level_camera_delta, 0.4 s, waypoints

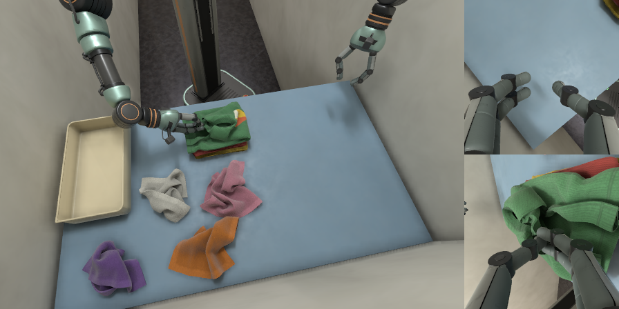R -115 662 403, 79 57 21, -56 82 -14, 0, tips 0 -2 145, 12 2 147, -12 7 147. L 376 553 515, -17 90 -41, -84 8 53, 29, tips 0 23 145, 12 -22 147, -12 -22 147. Base. Camera 760, 0 92 40, 100 0 0

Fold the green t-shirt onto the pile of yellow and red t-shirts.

R500502500500500500501t500527481i500476485m500476487 L500500500500500500499t500500500i500500500m500500500 B500500500
